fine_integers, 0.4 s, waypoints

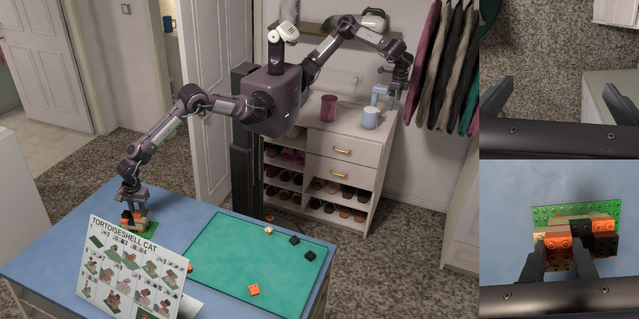R -165 -710 951, 0 0 -100, -93 -38 0, 30. L 491 322 1168, 0 0 -100, 0 100 0, 110. Base. Camera 883 -1458 2036, -48 67 -57, 82 57 -3
-16533,-71001,95080,-26007,17519,0,3031,49119,32186,116805,15,31414,-34,11000,0,0,0

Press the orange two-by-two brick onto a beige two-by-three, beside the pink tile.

-16524,-70929,95131,-26005,17512,-40,4631,49126,32197,116789,11,31416,-27,11000,-4,0,0
